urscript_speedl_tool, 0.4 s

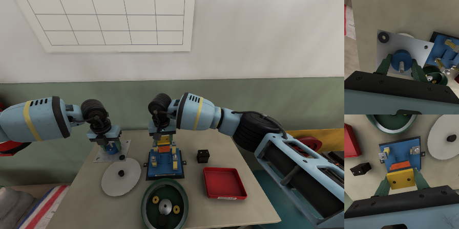R -40 433 355, 1 100 0, -99 1 -11, 56. L -274 442 330, 0 100 1, 100 0 5, 52. Base. Camera 623, 0 60 80, 100 0 0

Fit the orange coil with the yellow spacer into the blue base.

speedl(in_tool([0.003, 0.006, 0.153, 0.00, 0.00, 0.08]), a=5) # right
rq_move(149) # right
speedl(in_tool([0.000, 0.000, 0.000, 0.00, 0.00, 0.00]), a=5) # left
rq_move(158) # left
set_base([0.000, 0.000, 0.000])
